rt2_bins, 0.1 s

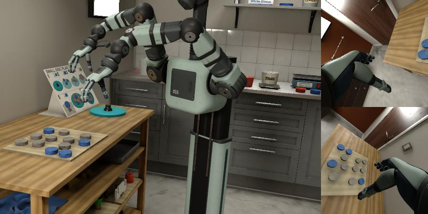R 393 -400 322, 0 0 -100, 100 0 0, 81, tips 13 -10 103, 18 89 104, 3 90 105, -11 90 102. L 560 -38 277, 0 0 -100, -100 0 0, 81, tips 13 10 103, 18 -89 104, 3 -89 105, -11 -90 102. Base. Camera 1261 1016 549, -68 -69 -23, -72 69 6

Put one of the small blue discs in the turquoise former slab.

0 128 128 128 128 128 128 0 128 128 128 128 128 128 128 128 128 128 128 128 128 128 128 128 128 128 0 128 128 128 128 128 128 128 128 128 128 128 128 125 124 132
